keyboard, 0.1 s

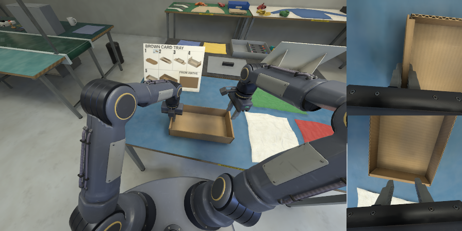R 289 477 392, 0 100 0, -13 0 99, 44. L -5 582 433, -1 100 0, 99 1 -16, 9. Base. Camera 625, 0 78 62, 100 0 0

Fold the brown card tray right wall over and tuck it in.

L> d12 e1 x5
